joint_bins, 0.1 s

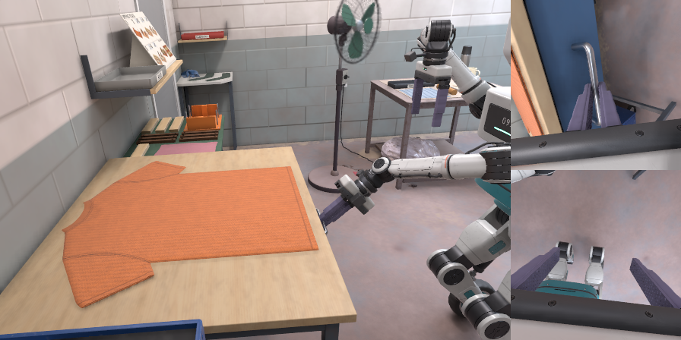R joints 141 25 -102 94 -43 98 -113, 361 -90 329, 0 0 -100, 0 -100 0, 128. L joints 94 8 -116 66 -127 50 -8, 729 49 42, 74 0 -67, -67 0 -74, 12. Torso joints 214. Base. Camera 965 987 694, -4 -90 -43, -100 6 -5

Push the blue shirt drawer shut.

128 128 128 128 128 128 128 255 128 128 128 129 128 129 128 69 128 128 128 128
